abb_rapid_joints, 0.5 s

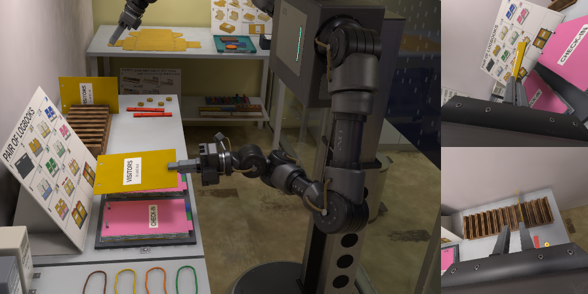R joints 121 57 -122 103 -58 -11 -42, 623 -441 1151, 57 -5 -82, -8 -100 0, 20. L joints 7 31 -67 124 64 -25 -75, 485 186 980, 99 -10 -9, -11 -21 -97, 1. Torso joints 826. Base. Camera 613 1293 1616, -20 -87 -46, -98 20 5
T_ROB_R: MoveAbsJ [121.2,57.1,-121.8,102.9,-58.0,-11.2,-42.3], vmax, fine, tool0;
T_ROB_R: g_MoveTo 20.1;
T_ROB_L: MoveAbsJ [6.8,31.5,-66.8,123.5,64.1,-24.5,-74.9], vmax, fine, tool0;
T_ROB_L: g_MoveTo 0.8;
Set_torso [826.1];
Set_base [0.0,0.0,0.0];

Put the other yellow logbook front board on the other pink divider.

T_ROB_R: MoveAbsJ [107.7,60.2,-122.0,99.0,-45.7,-17.0,-50.6], vmax, fine, tool0;
T_ROB_L: MoveAbsJ [2.6,39.9,-66.9,115.4,63.3,-15.6,-72.5], vmax, fine, tool0;
T_ROB_L: g_MoveTo 0.3;
Set_base [0.0,0.1,0.0];
